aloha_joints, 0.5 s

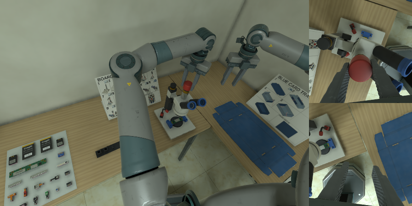R joints 110 36 -94 90 -74 98 -117, 637 -210 386, 0 0 -100, -14 -99 0, 50. L joints 106 14 -91 82 104 -95 27, 638 9 365, 1 0 -100, -66 -75 -1, 44. Torso joints 754. Base. Camera 80 277 909, 63 -11 -77, -9 -99 8
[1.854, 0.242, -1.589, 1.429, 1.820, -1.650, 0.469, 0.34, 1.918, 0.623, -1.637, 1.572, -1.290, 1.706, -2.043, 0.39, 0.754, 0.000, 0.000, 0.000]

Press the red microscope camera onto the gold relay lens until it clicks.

[1.849, 0.228, -1.591, 1.411, 1.817, -1.651, 0.464, 0.27, 1.918, 0.624, -1.637, 1.572, -1.290, 1.706, -2.044, 0.39, 0.755, 0.000, 0.000, 0.000]
